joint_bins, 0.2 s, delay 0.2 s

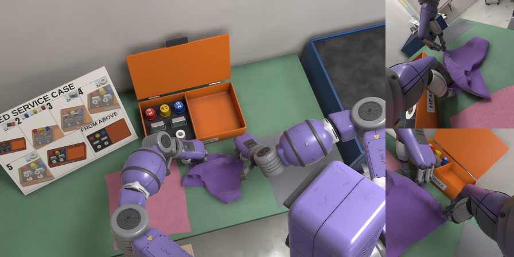R joints 102 30 -113 116 33 -73 102, 455 -42 43, 2 0 -100, 100 3 2, 0, tips 14 39 125, 24 48 125, 6 49 126, -10 43 56. L joints 94 35 -101 71 126 -55 -80, 502 105 15, 0 -2 -100, 13 99 -2, 14, tips 15 -31 125, 21 -61 125, 4 -59 126, -13 -58 122. Torso joints 493. Base. Camera 69 255 1300, 39 -13 -91, -38 -93 -3

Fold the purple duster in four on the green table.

128 128 128 128 128 128 128 0 128 128 128 128 128 128 128 128 128 128 128 128 128 128 128 128 128 128 128 0 128 126 128 128 131 128 128 131 128 128 130 128 128 128 128 128
